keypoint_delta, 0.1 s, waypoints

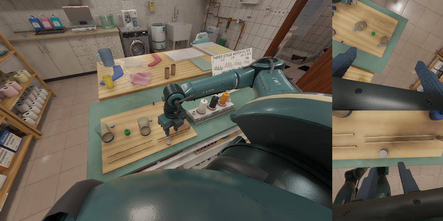R 25 442 297, 0 100 0, 82 0 57, 38. L -242 -7 222, 0 100 0, -82 0 -57, 110. Base. Head -34 46. Camera 562, 0 72 70, 100 0 0

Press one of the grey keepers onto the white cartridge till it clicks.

R490556490499499499498500502 L500501500 B500500500 E501499
